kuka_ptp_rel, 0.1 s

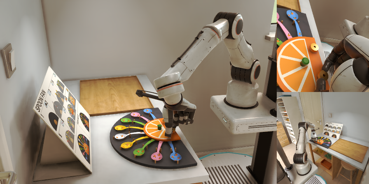R joints -41 39 76 -54 125 122, 492 299 30, 2 -1 -100, -54 -84 0, 9, tips 25 45 154, 25 85 156, 9 64 88, -14 61 80, -31 59 72. Torso joints 387. Base. Camera 732 1252 627, -10 -91 -39, -99 12 -2

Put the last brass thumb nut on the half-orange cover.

PTP_REL {A1 1.87, A2 0.84, A3 -1.40, A4 3.72, A5 1.49, A6 6.09}
GRIP(0.0)
